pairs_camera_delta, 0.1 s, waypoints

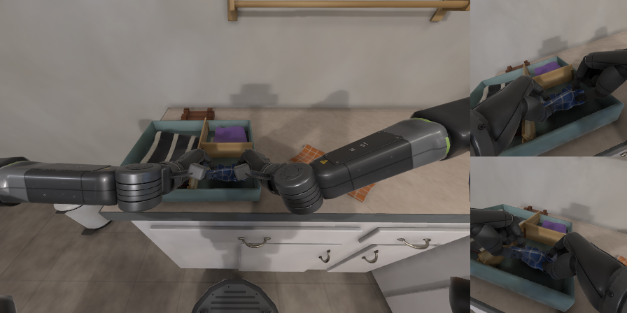R 6 50 474, -49 45 75, 1 -86 52, 0, tips 16 39 124, 16 55 125, 7 45 63, -10 42 57, -22 41 51. L -67 50 475, 44 47 77, -1 86 -52, 0, tips 17 -40 124, 16 -56 125, 7 -45 64, -10 -42 57, -22 -41 51. Base. Head 0 42. Camera 435, 0 -72 -69

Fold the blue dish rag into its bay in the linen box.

R: position x=+0 y=+0 z=+1 grip=+2 thumb thumb_x=-1 thumb_y=-6 thumb_z=+1 index index_x=-1 index_y=+4 index_z=+1 middle middle_x=-1 middle_y=-1 middle_z=+8 ring ring_x=+0 ring_y=-2 ring_z=+8 little little_x=+1 little_y=-3 little_z=+8 | L: position x=+1 y=+0 z=+0 rotation rx=-0.5 ry=+0.3 rz=-0.2 grip=+1 thumb thumb_x=-2 thumb_y=+6 thumb_z=+1 index index_x=-1 index_y=-4 index_z=+1 middle middle_x=-1 middle_y=+1 middle_z=+8 ring ring_x=+0 ring_y=+2 ring_z=+7 little little_x=+1 little_y=+2 little_z=+6 | base forward=+0 left=+1 turn_left=+0.0 | head pan=+0.0 tilt=-0.7
